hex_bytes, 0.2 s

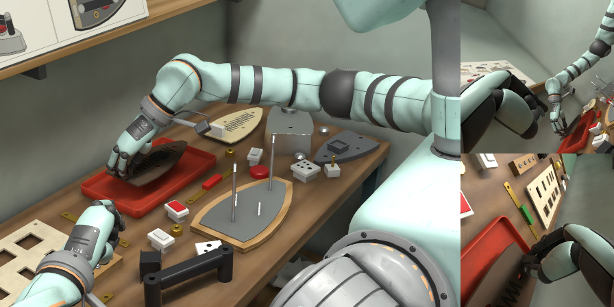R -176 587 982, -26 92 30, -69 5 -73, 7, tips 13 29 104, 20 48 105, 6 50 105. L -134 484 665, 18 53 83, -12 85 -51, 0, tips 18 -37 67, 15 -39 104, 5 -37 62. Base. Camera 650, 1 49 87, 100 -3 0

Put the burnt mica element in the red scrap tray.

8548048D7800800800FFF7EE7D980D80A81580B7F8812804800800800800800800FFF800800800800800800800800800800800800
